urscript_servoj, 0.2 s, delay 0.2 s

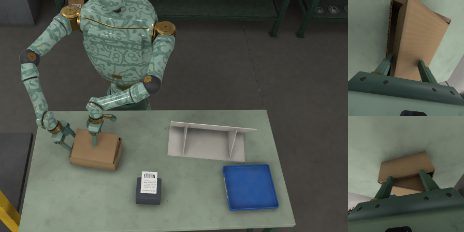R joints 93 25 -127 65 -54 51 89, 552 -131 90, -1 47 -88, -100 -2 0, 70. L joints 91 4 -113 79 93 -75 17, 518 -10 111, 29 1 -96, 96 4 29, 67. Torso joints 371. Base. Camera 1418 434 1699, -58 -4 -81, -17 98 7
servoj([1.6226, 0.4285, -2.2097, 1.1403, -0.9398, 0.8863, 1.5599]) # right
rq_move(92) # right
servoj([1.5912, 0.0707, -1.9745, 1.3769, 1.6224, -1.3093, 0.2927]) # left
rq_move(100) # left
set_torso([0.371])
set_base([0.000, 0.000, 0.0000])

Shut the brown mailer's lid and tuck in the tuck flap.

servoj([1.6117, 0.4239, -2.2135, 1.1431, -0.9441, 0.8565, 1.5743]) # right
servoj([1.5504, 0.0552, -1.9200, 1.2510, 1.8191, -1.3653, 0.1242]) # left
rq_move(66) # left
